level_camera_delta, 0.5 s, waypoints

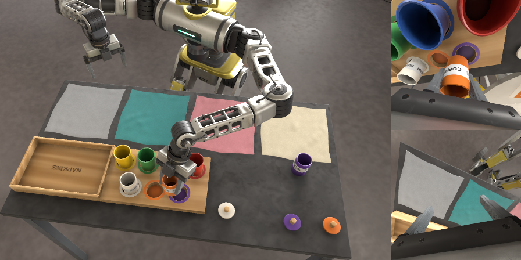R -320 831 844, 0 100 0, 87 0 49, 110. L -79 913 417, -22 93 -29, 80 0 -60, 50. Base. Camera 1003, 0 82 57, 100 0 0

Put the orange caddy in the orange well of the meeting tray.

R499499500500500500500 L440515507500509501490 B500500500
